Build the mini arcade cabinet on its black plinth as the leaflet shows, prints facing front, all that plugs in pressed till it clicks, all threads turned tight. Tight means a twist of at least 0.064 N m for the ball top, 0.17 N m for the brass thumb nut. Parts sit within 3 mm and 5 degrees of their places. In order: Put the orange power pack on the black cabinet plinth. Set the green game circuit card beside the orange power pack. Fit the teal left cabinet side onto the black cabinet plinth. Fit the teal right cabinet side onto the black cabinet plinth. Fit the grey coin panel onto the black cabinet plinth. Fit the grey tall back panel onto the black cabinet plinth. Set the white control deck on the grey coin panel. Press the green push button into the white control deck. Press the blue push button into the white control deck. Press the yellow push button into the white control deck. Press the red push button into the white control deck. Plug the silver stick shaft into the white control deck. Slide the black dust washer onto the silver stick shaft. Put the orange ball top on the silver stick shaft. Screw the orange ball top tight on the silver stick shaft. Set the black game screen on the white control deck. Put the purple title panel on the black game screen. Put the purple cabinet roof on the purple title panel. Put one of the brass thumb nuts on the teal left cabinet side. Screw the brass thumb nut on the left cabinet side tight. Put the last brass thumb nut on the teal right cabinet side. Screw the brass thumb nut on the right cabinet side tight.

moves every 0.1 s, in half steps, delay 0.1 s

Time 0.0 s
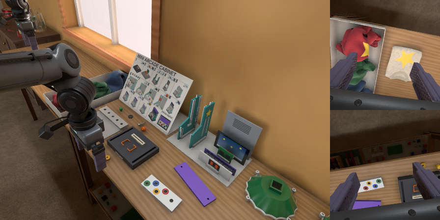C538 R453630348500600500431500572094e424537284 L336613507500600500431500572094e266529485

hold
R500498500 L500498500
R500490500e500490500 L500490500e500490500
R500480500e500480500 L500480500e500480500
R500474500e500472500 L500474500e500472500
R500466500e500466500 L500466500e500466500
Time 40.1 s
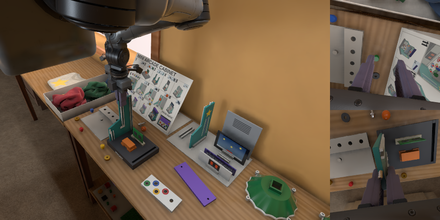C538 R461639429500600499571499429012e518536400 L443657495501600500572500570038e378551493

R498500501
R500500500
L500498500
hold
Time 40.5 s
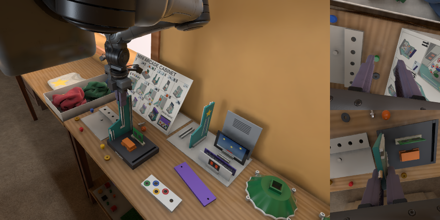C538 R461639429500600499571499429012e519537400 L442657495501600499572500570038e378551493

hold
hold
R500500500500500500510
R500500500500500500509
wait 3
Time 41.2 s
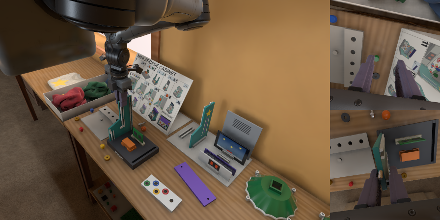C538 R461639429500600499571499429022e519537400 L442657495501600500572500570038e378551493

hold
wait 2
R500472500500500500511
R504442501
R521430502
